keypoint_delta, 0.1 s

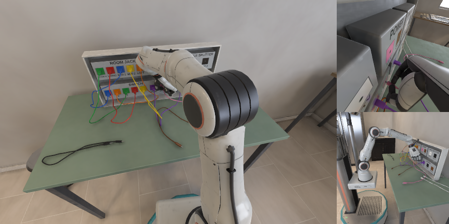R -28 493 692, -28 90 33, 95 20 25, 0, tips 26 53 155, 26 78 157, 9 64 88, -15 61 79, -32 59 72. Base. Camera 583, 0 70 72, 100 0 0

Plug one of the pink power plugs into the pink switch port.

R499498501501500500501500500t504526486i506474481m500500500r500500500l501500500 B500500500
